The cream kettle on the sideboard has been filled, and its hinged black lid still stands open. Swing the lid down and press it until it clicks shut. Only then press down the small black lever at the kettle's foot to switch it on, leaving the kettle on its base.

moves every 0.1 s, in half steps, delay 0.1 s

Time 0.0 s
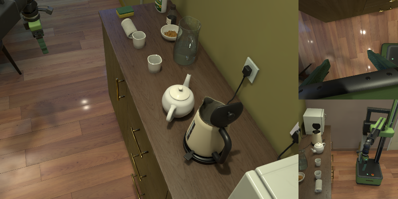C550 R388721513504600509537507407110e380654483

hold
R500494500
R500480500e500482500
R500462500e500464500
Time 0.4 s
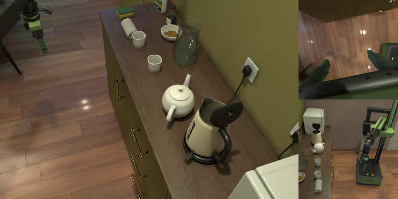C550 R389721513504600509537507407110e380654483

R500444500e499450498
R500434500e499444496
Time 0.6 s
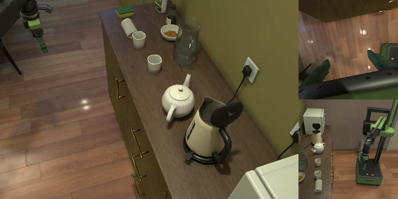C550 R389719513504600509537507407110e380652483

R500430500e499442496
R500432500e499442498
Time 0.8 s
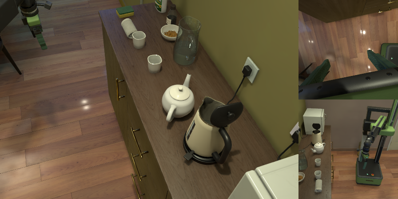C550 R389715513504600509537507407110e380647482

R500444500e501444502
R500462500e501462504
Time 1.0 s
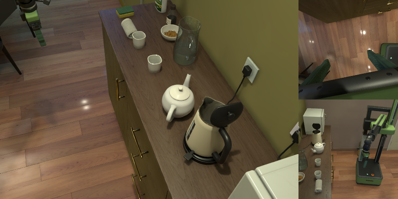C550 R389710513504599509537507407110e380642482

hold
hold
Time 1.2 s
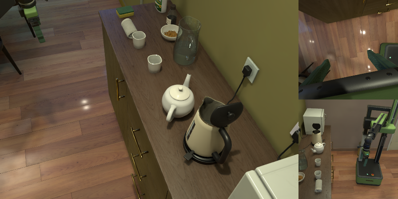C550 R389704513504600509537507407110e380638482

hold
R507500489502500499482
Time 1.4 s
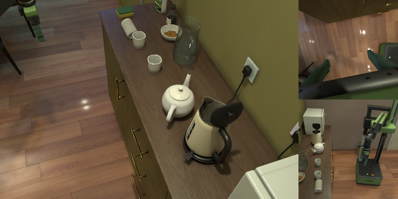C550 R389704513504600509537507407110e380637482

R517498475504502499463
R535498453508502497500
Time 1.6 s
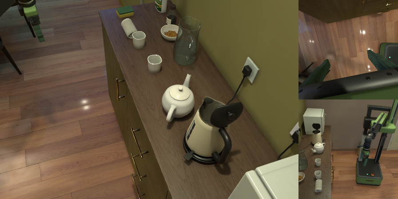C550 R389704513504600509537507407110e380637482

R552496434511504496460
R569494416517506494473
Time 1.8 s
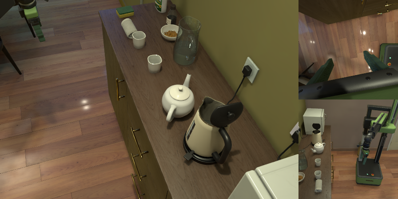C550 R391704509505599511537508407082e381637478

R578492405519506494469
R587488401520508491500
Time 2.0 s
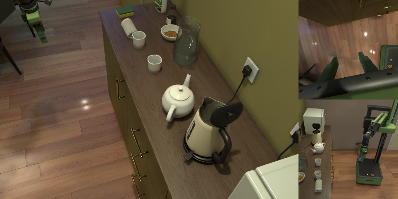C550 R395703505506599514536511407060e385637469

R594486401520508489478
R599484406521510487500
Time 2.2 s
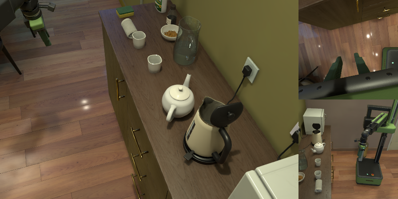C550 R401703496508598519534516407036e389637457

R602482409521510487477
R606480414520510485500
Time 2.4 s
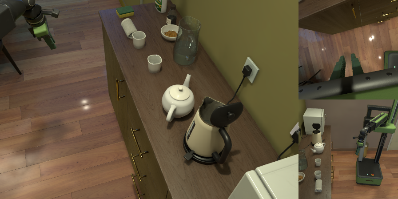C550 R409702488511596525533520408019e393637445

R612478418518510485500
R616478424518510484500
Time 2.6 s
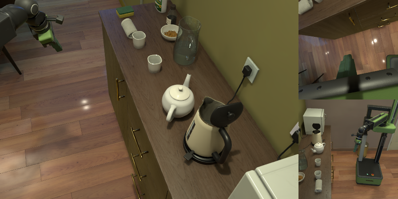C550 R420700478517593532530526408000e397637435

R619476427517512482500
R620474430515512480500
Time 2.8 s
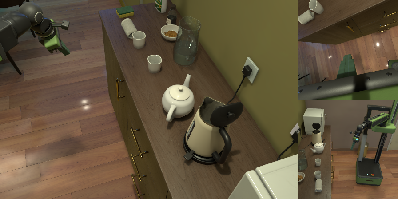C550 R429698471522591536529530409000e402637426

R623474432515512480500
R623474432513512481500
